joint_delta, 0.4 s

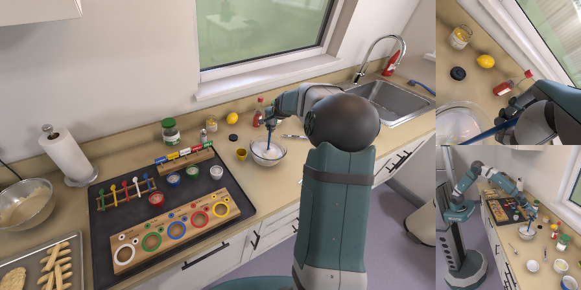R joints 7 32 92 17 -16, 704 -79 179, 4 -17 -98, 100 9 3, 0, tips 14 35 124, 26 50 125, 6 48 125. Torso joints 707. Base. Head -2 44. Camera 23 169 752, 71 -2 -70, -3 -100 0

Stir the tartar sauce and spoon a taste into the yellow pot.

R542435588477500500t505512496i494490496m500498499
